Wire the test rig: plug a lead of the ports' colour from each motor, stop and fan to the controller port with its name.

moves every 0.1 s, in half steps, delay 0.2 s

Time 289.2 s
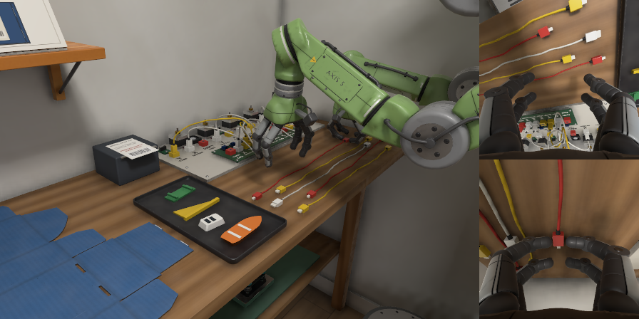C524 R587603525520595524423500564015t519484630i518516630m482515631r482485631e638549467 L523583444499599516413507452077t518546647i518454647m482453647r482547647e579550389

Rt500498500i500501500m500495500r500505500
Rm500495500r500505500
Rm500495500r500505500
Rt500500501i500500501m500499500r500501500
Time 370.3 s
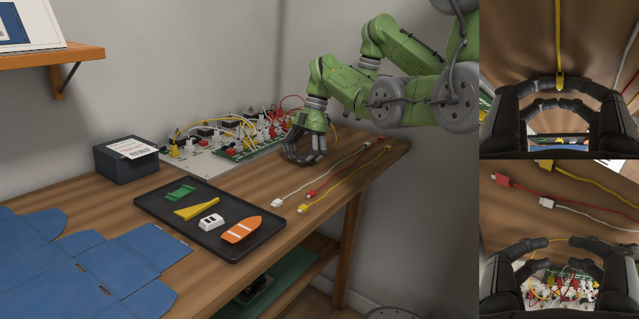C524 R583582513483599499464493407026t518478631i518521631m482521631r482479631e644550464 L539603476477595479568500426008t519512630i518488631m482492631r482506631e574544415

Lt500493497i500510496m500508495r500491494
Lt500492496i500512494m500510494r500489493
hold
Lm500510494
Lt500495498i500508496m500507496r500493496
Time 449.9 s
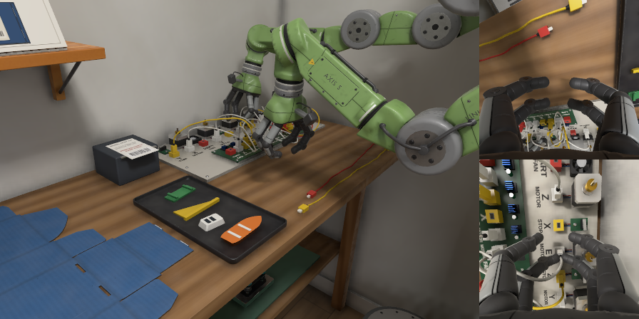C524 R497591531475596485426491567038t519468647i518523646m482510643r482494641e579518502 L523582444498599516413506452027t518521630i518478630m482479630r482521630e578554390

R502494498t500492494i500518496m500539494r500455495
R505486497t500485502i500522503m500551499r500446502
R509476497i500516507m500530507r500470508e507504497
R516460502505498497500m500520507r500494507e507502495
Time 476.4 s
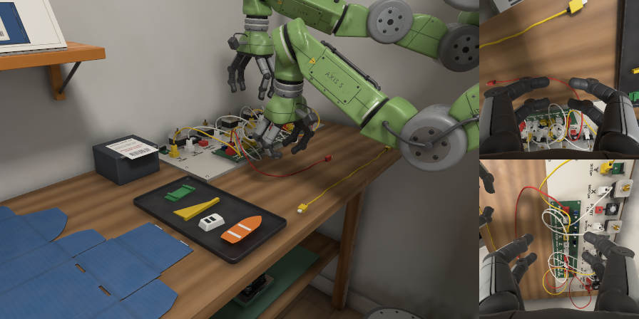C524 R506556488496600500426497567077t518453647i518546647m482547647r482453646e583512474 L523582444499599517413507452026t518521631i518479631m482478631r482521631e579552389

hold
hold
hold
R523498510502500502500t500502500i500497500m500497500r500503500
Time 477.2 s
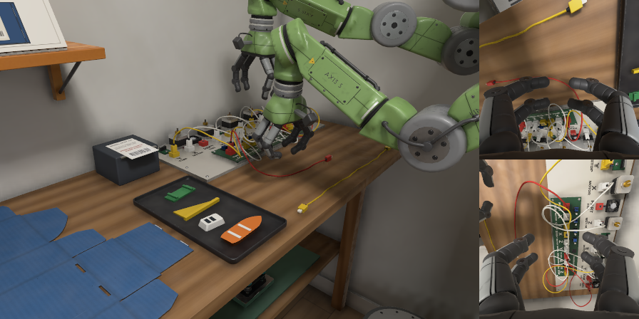C524 R512556491492600502426493567064t518459643i518540642m482540643r482460643e592517474 L522583444499599517413507452026t518521631i518479631m482478631r482521631e579552389

R606498551511500510500t500507494i500490496m500490495r500510495
R605508542512502504500i500491499m500491499r500510499
R603520530510502498500t500503499m500495500r500505500
R590546504510504487500t500505500i500495500m500495500r500505500
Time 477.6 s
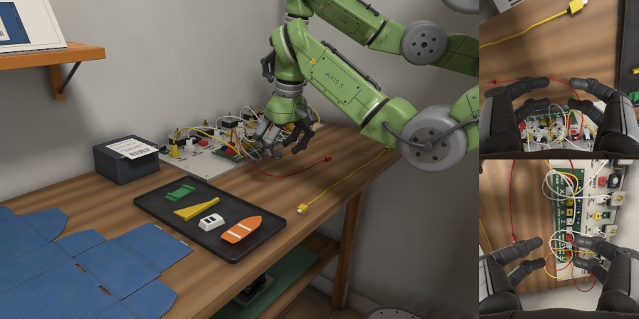C524 R533555501484598510427481566038t518471631i518526631m482526631r482474631e612526473 L523582444499599517413507452026t518521631i518479631m482478631r482521631e579552390

R574570477510506475500t500507500
R562582455509508469500t500504499i500496498m500496498r500504498
R555584448507508467500t500509496i500486493m500487493r500513493
R553586447505508466500t500502500i500501500m500500501r500500501
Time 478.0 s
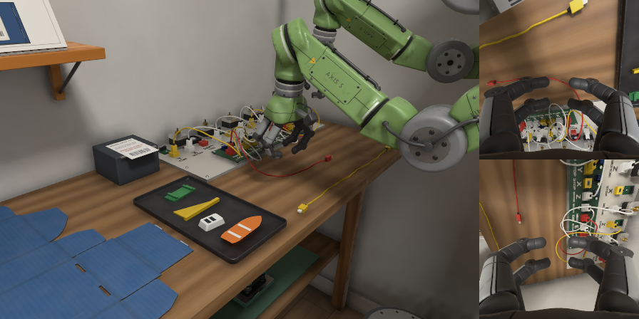C524 R549564502491598516427483567028t518476631i518520631m482521631r482479631e621533470 L523582444499599517413507452026t518521631i518479631m482478631r482521631e579552390

R550586449505506470500t500504499i500495498m500494498r500506498
R543588456503504478500t500498502i500507503m500506503r500494503
R533584467502504486500r500495502
R521562483501502492500
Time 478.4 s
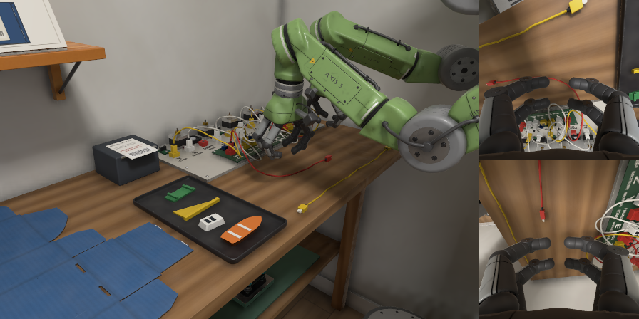C524 R560582491515597521429496570017t518482629i518515629m482515629r482485629e626536466 L523582444499599517413507452026t518521631i518479631m482478631r482521631e579552390

R509532493
R502510498
hold
hold
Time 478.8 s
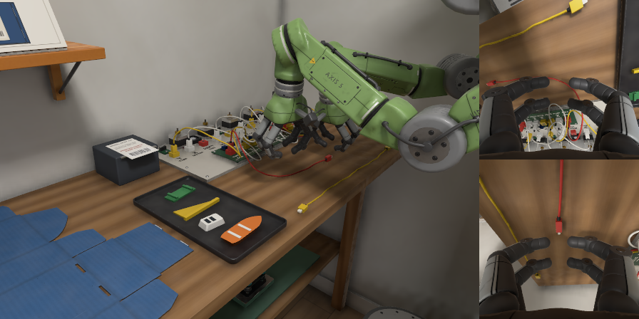C524 R565595487522595522430500571023t518480630i518520630m482520630r482480631e628541464 L523582444499599517413507452026t518521631i518479631m482478631r482521631e579552390

hold
hold
R500500500
hold
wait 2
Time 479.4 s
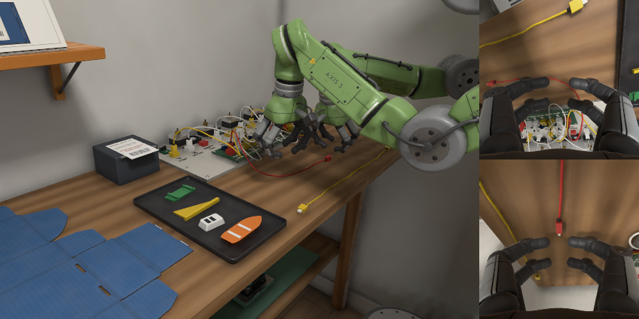C524 R565596487522595521430500571023t518480630i518520630m482520630r482480631e627541464 L523582444499599517413507452026t518521631i518479631m482478631r482521631e579552390

R502508500
R502518500
R502524502
R502526502
R502524500
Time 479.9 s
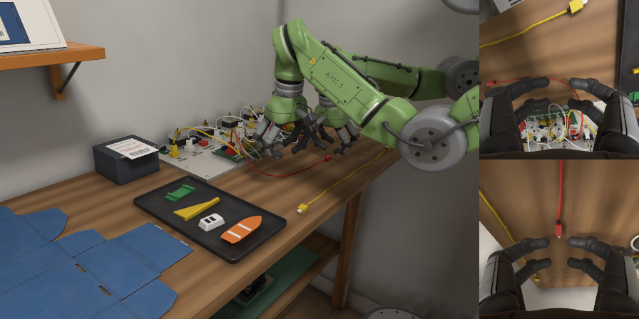C524 R565598487522595521430500571023t518480630i518520630m482520630r482480631e627543464 L523582444499599517413507452026t518521631i518479631m482478631r482521631e579552390

R502520498
R502514498
R502508498
R502504500
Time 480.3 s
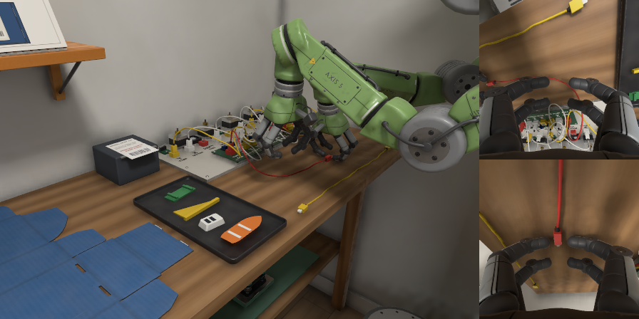C524 R565603487522595521430500571023t518480630i518520630m482520630r482480631e628545464 L523582444499599517413507452026t518521631i518479631m482478631r482521631e579552390

R502502500
hold
Rt501499501i500501501
Rt500503501i500498501m500498500r500503500
Rt500505501i500496501m500495500r500505500
Rr500505500
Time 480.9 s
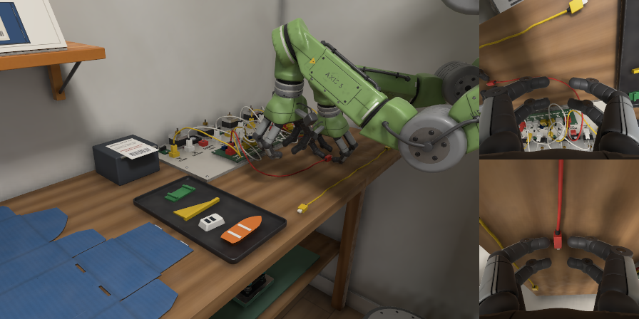C524 R565604487522595521429500571023t519480630i518519630m482520630r482480631e628545464 L523582444499599517413507452026t518521631i518479631m482478631r482521631e579552390

Rt500503500i500495500m500495500r500505500
Rt500503500i500495500m500495500r500505500
Ri500495500m500495500r500505500
Rt500503500i500496500m500495500r500505500
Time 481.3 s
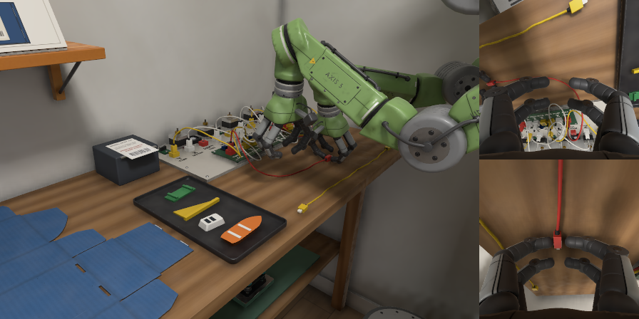C524 R565604487521595521430500571013t518486630i518515630m482514630r482486631e628545464 L523582444499599517413507452026t518521631i518479631m482478631r482521631e579552390

Rt500503500i500496500m500495500r500505500
Rt500498500i500501500m500495500r500505500
Rm500495500r500505500
Rt500502499i500496498m500497498r500503498
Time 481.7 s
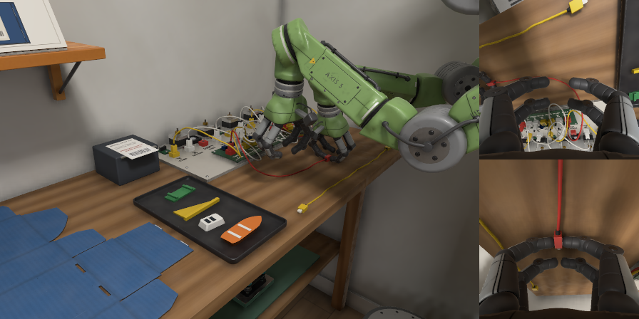C524 R565604487521595521430500571007t518488630i518511630m482509630r482491631e628545464 L523582444499599517413507452026t518521631i518479631m482478631r482521631e579552390

Rt500506498i500492496m500494495r500506495
Rt500508496i500488494m500491492r500510492
Rt500507497m500491494
Rt500506498i500491496m500492496r500508496
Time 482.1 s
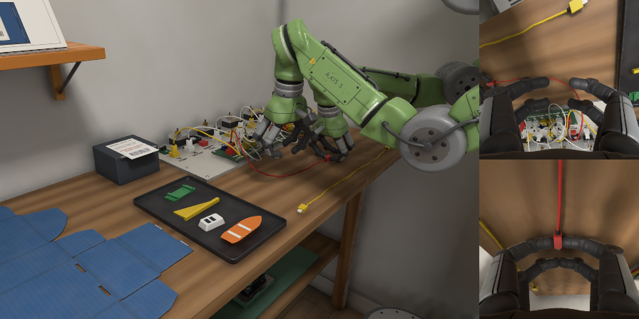C524 R565604487522595521430500571005t518489629i518510629m482506629r482494630e628545464 L523582444499599517413507452026t518521631i518479631m482478631r482521631e579552390

Rt500503499i500494498m500496499r500504498
Rt500504498i500493497m500495498r500506497
Rt500505498i500491496m500493497r500507496 Lt500499505i500508503m500508503r500492503
Rt500506497i500490495m500492495r500509495 Lt500499506
Rt500507497i500489494m500491495r500510494 Li500508503m500508503r500492503
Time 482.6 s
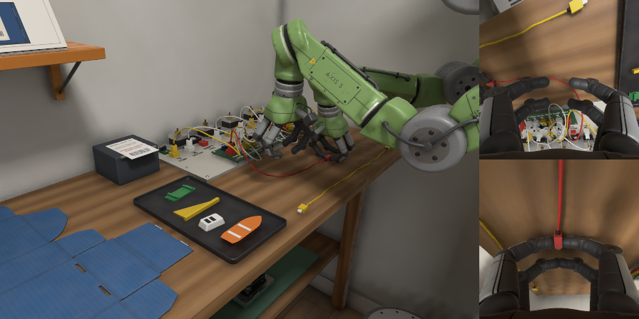C524 R565604487522595521430500571005t518489630i518510630m482506629r482494630e628545464 L523582444499599517413507452025t518521632i518480632m482480632r482520632e579552390

Lt500500503i500505503m500507503r500491502
Li500502503m500504503r500492502
Lt500501502i500500504m500501504r500496503
Lt500501502i500498504m500498504r500500504
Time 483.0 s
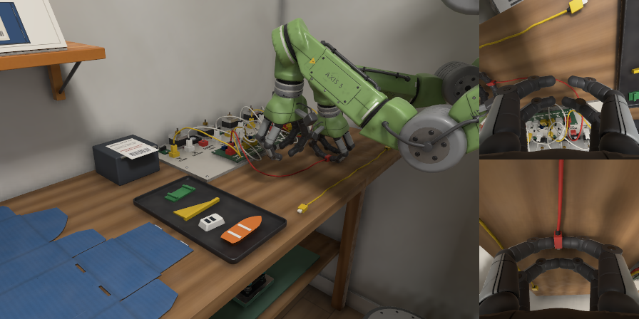C524 R565604487522595521430500571005t518489630i518510630m482506629r482495630e628545464 L523582444499599517413507452017t518520638i518487636m482489636r482509635e579552390

Li500497505m500496505r500503505
Lt500501502i500496505m500496505r500504505
Li500495504m500495504r500505504
Lt500504503i500494504m500495504r500505504
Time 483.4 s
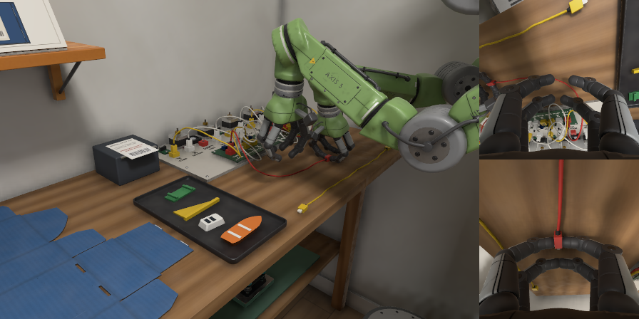C524 R565604487522595521430500571005t518489630i518510630m482506629r482495630e628545464 L523582444499599517413507452022t518521640i518484642m482485642r482511641e579552390

Lt500509505i500495503m500496503r500505504
Lm500497502
R502498500 L502498500500498500500
R502490500e498508500 L505494505503490496500
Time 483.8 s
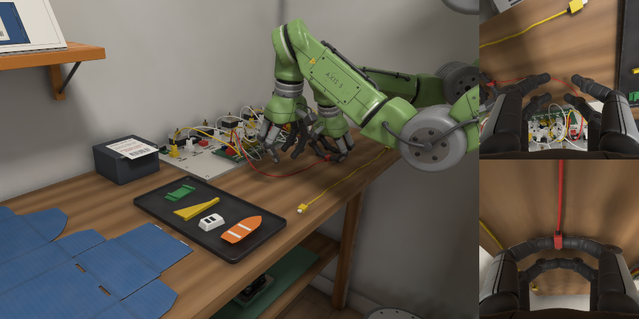C524 R565604487522595521430500571005t518489630i518510630m482506629r482495630e628545464 L523582444499599517413507452035t518529646i518478646m482479646r482517646e579552390

R502474500t500505497i500490495m500493496r500508495e500504500 L508486511503480490500
R498444500497500508500t500503498i500494497m500496498r500504497 L511478520507466483500
R496416499489498517500t500502499i500495498m500497499r500503499 L514472528507456479500
R494402501484498526500r500504498e522480503 L518472529508452477500
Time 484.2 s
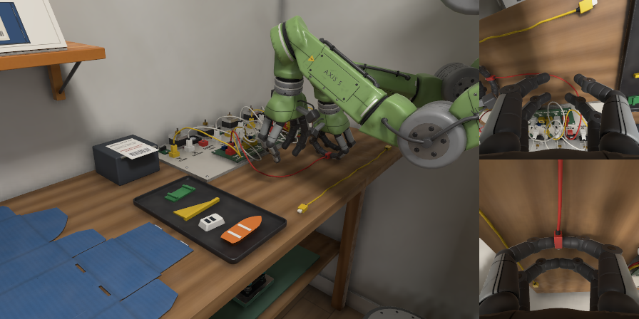C524 R565600487521595521429500571005t518489630i518510630m482506629r482494630e628546464 L524581446502598519419512443037t518530646i518478646m482479647r482518646e578550390

R490400502479498531500t500504498i500494497m500496498r500505497e521492505 L519470531510450477500e493482505
R481422503474498538500t500505497i500492496m500494497r500506496e519504507 L518470531510450477500e493490507
R473450504469496544500t500506497i500491495m500493496r500507496e521518507 L516470531510450477500
R469474503469496546500t500506496i500490494m500492495r500508495 L516470531508450477500
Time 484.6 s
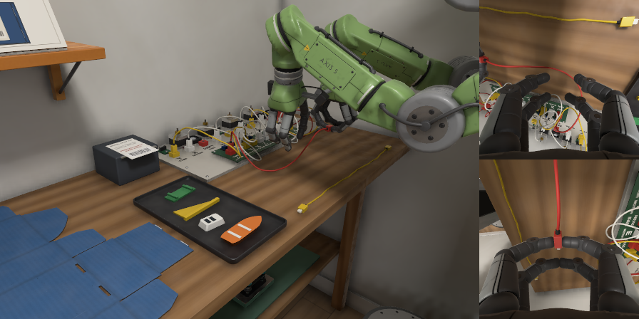C524 R562580487501600509429494570005t518488630i518510630m482506630r482494630e632542465 L527575453510596527447528420037t518530646i518478646m482479647r482518646e577544391

R467490503469496546500t500505497i500492495m500493496r500507496 L518472531508450477500
R465502503471496546500i500493496m500495497r500506497 L518472529510450477500
R463510502470496548500t500504498i500494497m500496497r500505497 L518472529510450477500
R461516502468498548500i500493496m500495497r500506497 L518470529510450477500
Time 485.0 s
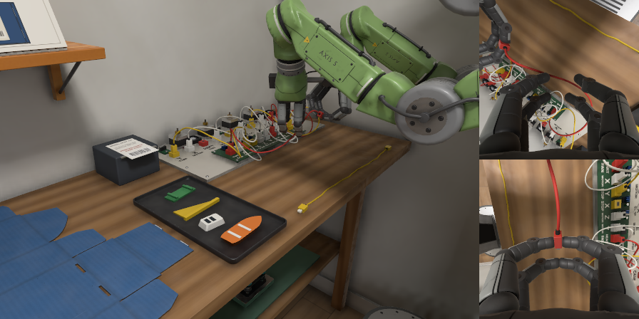C524 R553576487465592484430485570005t518489630i518510630m482506630r482494630e638550466 L531568460514592538489539409037t518530646i518478646m482479647r482518646e577541391

R459522502468498548500t500505497i500491495m500493496r500507496 L518470529510450477500
R457528502470498548500t500506497i500490495m500492496r500508495 L518472529510450475500
R460532500470496548500t500507496i500489494m500491495r500509494 L518472531510450475500
R465528501476498541500r500510494 L519476533510450477500
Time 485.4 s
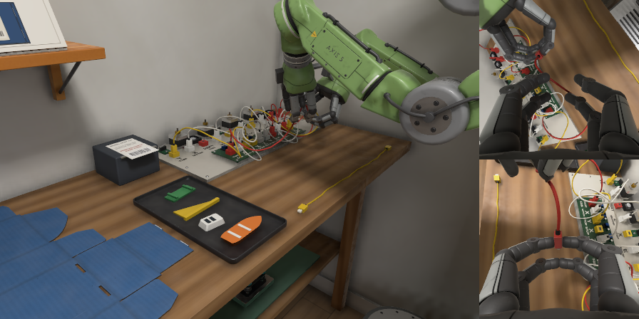C524 R543579487437569465435478573005t518489630i518510630m482506629r482494630e642558465 L534562467514586549529543415037t518530646i518478646m482479647r482518646e578541390

R476520500481500530500 L521484538509454479500
R488512498 L519500537506466485500
R498504498497500506500t500506497i500490495m500493496r500508496 L517516533503482492500
Rt500503498i500494497m500496498r500505497 L512522524
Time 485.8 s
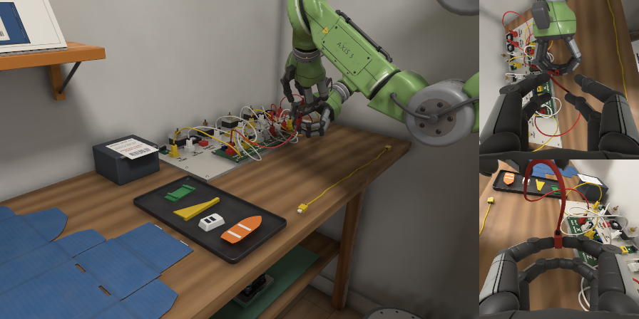C524 R537583488425549456440475576005t518489630i518510630m482505629r482494630e642562465 L538559475509582557560541431037t518530646i518478646m482479647r482518646e580541389

Ri500495497m500497498r500504498 L508516515
L503508507502500500500
hold
L502500498
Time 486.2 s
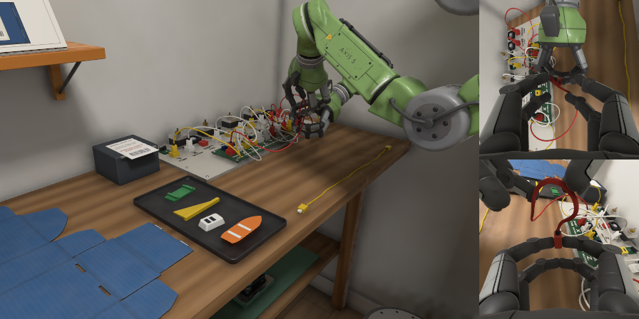C524 R537583488424548456440474576005t518488630i518510630m482506629r482494630e643562465 L540563479509581558563540434037t518530646i518477646m482479647r482518646e580543389

L502500498
L502502498
L503506505
Re500498500 L504514511500498498500e495514505
Re500496500 L506524515e493522509
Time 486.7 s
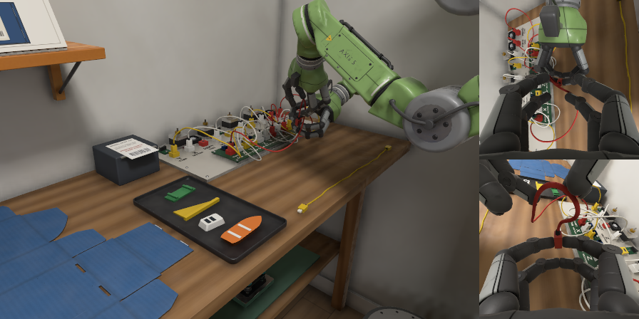C524 R537583487424548456440474576005t518488630i518510630m482506629r482494630e643562465 L540563479508581558563541434037t518530646i518477646m482479647r482518647e580544389

Re500496500 L507528519500498498500e493520509
L509526522
L507522517
L506516511500500500500
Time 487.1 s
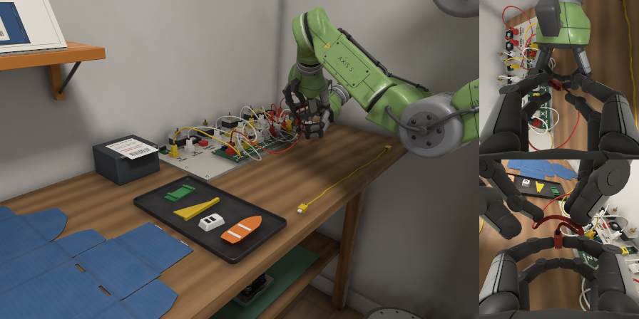C524 R537583487424548456440474576005t518488630i518510630m482506629r482494630e643561465 L541568483509581558564540434037t518530646i518477646m482479647r482518646e579548391

L505510507
L503504505
Ri500494497
Rt500504498i500493496m500495497r500505497
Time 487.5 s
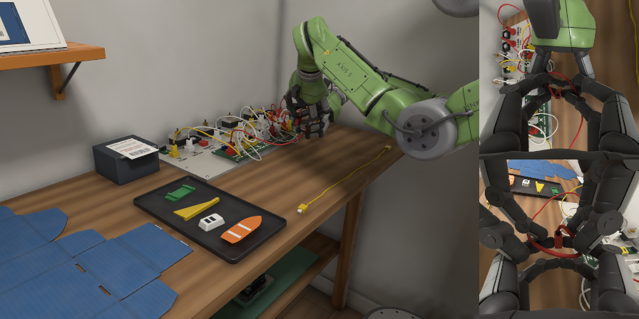C524 R537583488424548456440474576005t518489630i518510630m482506629r482494630e643561465 L542571486509581558564539434037t518530646i518477646m482479647r482517646e578548392

Rt500505498i500492496m500494497r500506496
Rt500506497i500490495m500492496r500508495 Lm500509500r500491500
Ri500489494m500491495r500509495 Lm500519493r500481492
Rt500506496i500488493r500510494 Lm500519492r500481491
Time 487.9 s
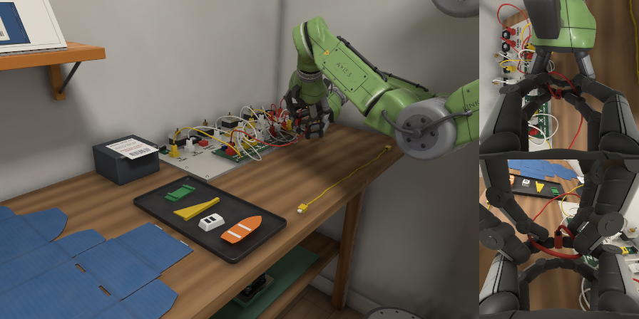C524 R537583488424548456440474575005t518489630i518510630m482506629r482494630e643561465 L542571486509581558564539434037t518530646i518477646m482479647r482517646e578548392

Rt500505497i500490494m500492495r500508495 Lm500518491r500484491
Rt500506497i500489494m500491495r500509495 Lm500518490r500482489
Ri499488493r500510494
hold
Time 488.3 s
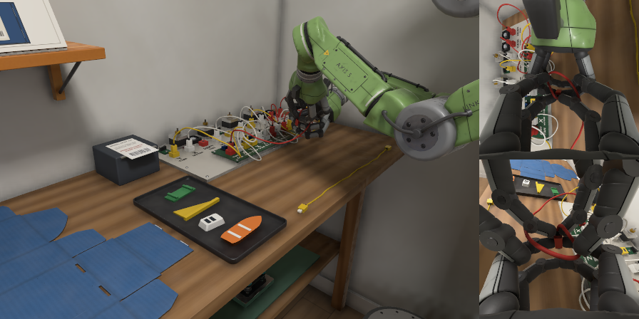C524 R537583488424548456440474575005t518489630i518510630m482506629r482494630e643561465 L542571486510581558564539434036t518530646i518477646m482489644r482506642e578548392

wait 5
Ri499489494r500509495
Rt500503498i500494497m500495497r500505497
Rt500499500i500499500m500499500r500501500
Ri500501500m500501500r500499500
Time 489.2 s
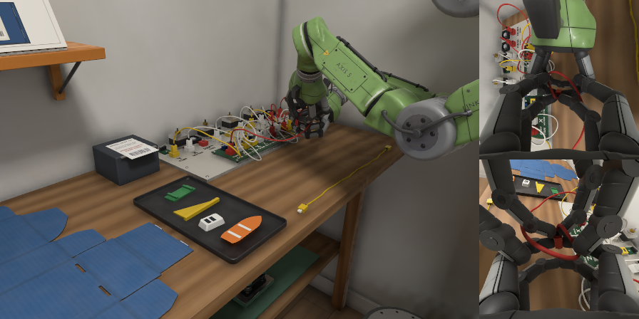C524 R537583488424548456440474575005t518489630i518510630m482506629r482494630e643561465 L542571486510581558564539434036t518530646i518477646m482490644r482506642e578548392

Rt500498500i500501500m500502500r500498500
Rt500498499i500502499m500502499r500498499
Rt500496500i500503499m500503500r500497500
Rt500490500i500509499m500511500r500488500
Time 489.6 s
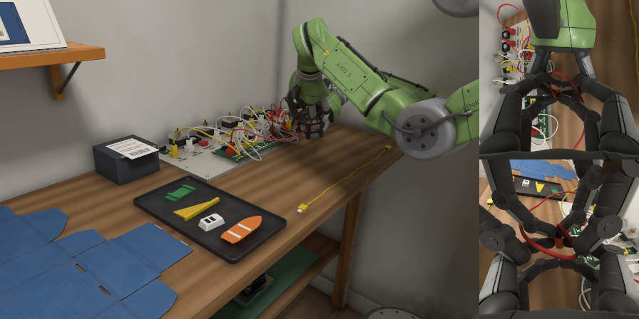C524 R537583488424548456440474575009t518487630i518513631m482508630r482492630e643561465 L542571486510581558564539434036t518530646i518477646m482491643r482506642e578548392

Rt500491501i500510500m500512501r500488501
Rt500495501i500506501
Rt500500501i500501501
Rt501501500i500499500r500498500
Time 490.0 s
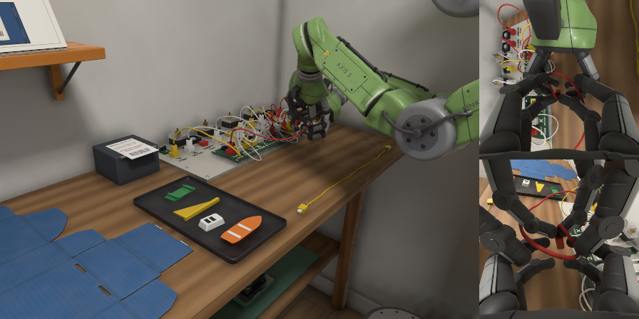C524 R537583487424548456440474575027t518478630i518521630m482518630r482482630e643561465 L542571486509581558564539434037t518530646i518477646m482490643r482506642e578548392

Rm500501500
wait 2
R507494505
R516486515
R533482521502494498500
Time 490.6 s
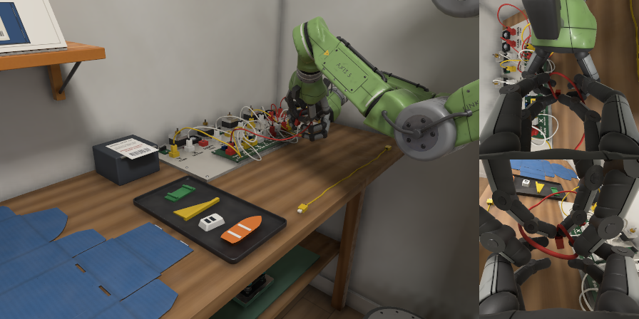C524 R537583488424548456440474576027t519478631i518521631m482521630r482479631e643561465 L542571486509581558564539434037t518530646i518477646m482490643r482506642e578548392

R551480526507486493500
R562492518514474488500 L493496505498498500500
R566506502519462485500 L480494513496498499500
R566518492521456481500 L467486529494498499500
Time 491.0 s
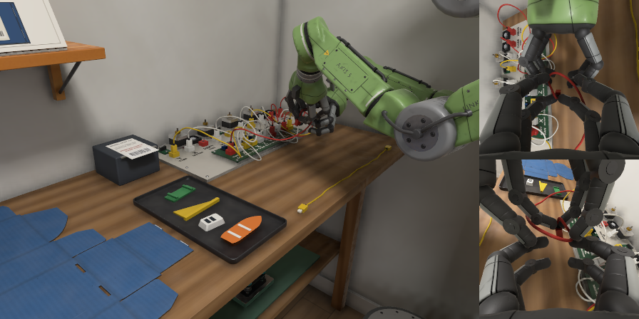C524 R545580492429552453434474571027t519478631i518521631m482521630r482479631e642559467 L542571486509581558565539435037t518530646i518477646m482490643r482506642e578548392

R565522488523452479500 L453478541490496498500
R562522491525452482500 L444474548488496498500
R559520499527450484500 L438474547488494498500
R553516508528450486500 L433480538488494498500
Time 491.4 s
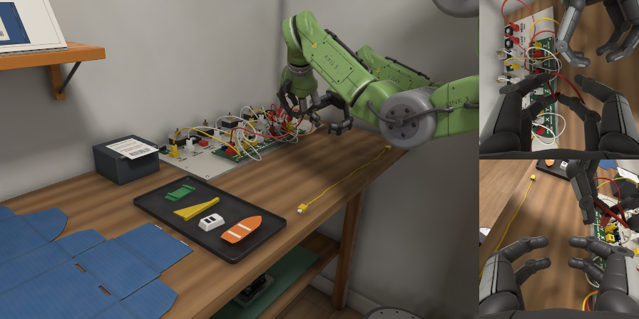C524 R560584490452568444413474542026t519478631i518521631m482521630r482479631e640555469 L534568493509584553566535434037t518530646i518477646m482490643r482506642e569543404

R546514519528452488500e484460514 L429488528488494500500e469482534
R540510528530452490500e488474510 L424494519488494500500e445472552
R537506536531452495500 L422500510486494498500
R530506543531452497500 L420506504486494498500
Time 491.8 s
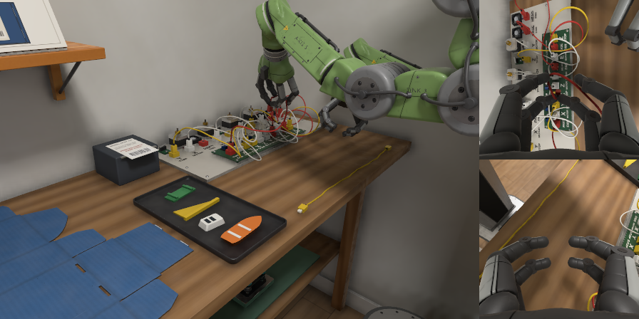C524 R571588493478582447403478506026t519478631i518521631m482521630r482479631e637548472 L519565501508588546569528434037t518530646i518477646m482490643r482506642e557536417

R525502546531452499500 L419508500486494498500
R524498542532454503500 L419508500486494500500
R525494534531454507500 L421506500486494500500
R524490526529454510500 L423508500488494500500
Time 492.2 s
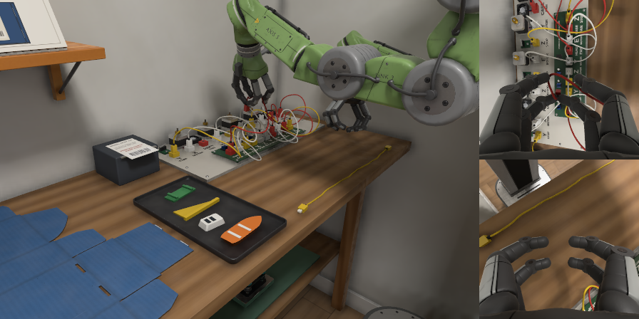C524 R577589503495592462407482468026t519478631i518521631m482521630r482479631e635543473 L502567502510593536572519434037t518530646i518477646m482490643r482506642e545528426

R519488521526452512500 L421510500488494500500
R507486521526454514500 L429522499488494500500
R499484522526454516500e508520489 L439538501490494500500
R495482521524454518500e509520491 L462556500494496501500e478496515
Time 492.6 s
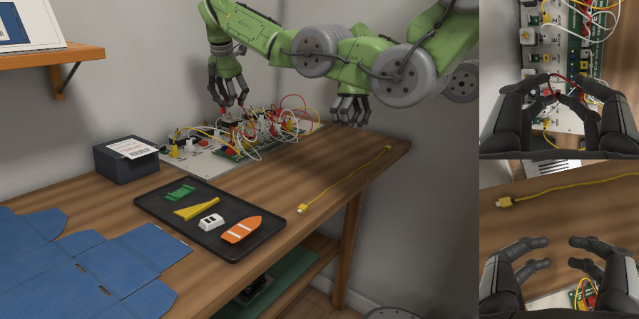C524 R581588510497598480425485435026t519478631i518521631m482521630r482479631e638547470 L486569502509596527575511435037t518530646i518477646m482490643r482506642e533520433

R493480517523452520500 L484562498
R503480507520458517500e519518485 L498552498
R520484491516470515500 L502532498
R522490485511482508500e528500474 L502516498e500520502
